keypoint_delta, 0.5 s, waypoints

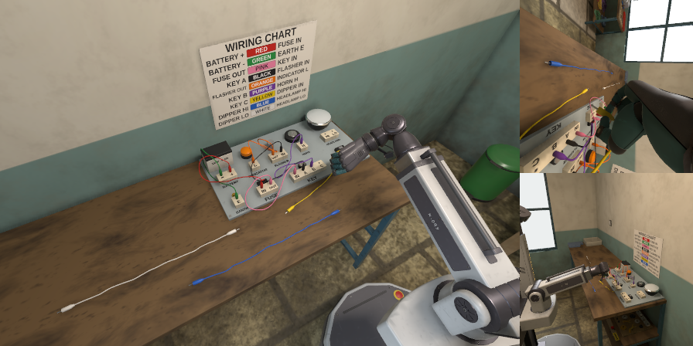R 229 686 610, -61 69 39, -53 1 -85, 0, tips 19 37 104, 19 58 104, 7 32 70, -8 29 64, -17 31 57. Base. Camera 841, -2 76 65, 100 3 0

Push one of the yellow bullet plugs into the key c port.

R500548500502500504498500496t499505497i501495498m500500500r500500498l501500501 B500501500
